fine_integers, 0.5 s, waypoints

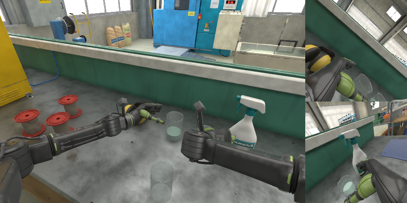R 624 56 133, 73 33 -60, 41 -91 0, 96, tips 15 -12 123, 22 105 124, 4 106 126, -13 105 122, -27 102 103. L 647 276 136, 49 -84 -21, -87 -50 -1, 96, tips 15 13 123, 21 -104 125, 4 -106 126, -13 -107 122, -28 -104 102. Camera 104 43 561, 76 38 -52, 45 -89 0
62367,5617,13289,-25988,-5604,-12932,9600,1532,-1186,12312,2165,10539,12410,371,10580,12579,-1267,10469,12196,-2719,10219,10339,64709,27645,13584,17787,-10344,14378,9600,1532,1250,12290,2075,-10418,12473,374,-10602,12563,-1267,-10658,12166,-2768,-10385,10250

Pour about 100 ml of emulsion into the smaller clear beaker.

60191,4681,19276,-25982,-5542,-12862,9600,1552,-1258,12324,2157,10618,12469,378,10646,12585,-1266,10718,12201,-2766,10477,10178,63450,29771,19399,17759,-10353,14358,9600,1533,1266,12346,2075,-10601,12444,380,-10623,12560,-1255,-10579,12140,-2759,-10412,10253
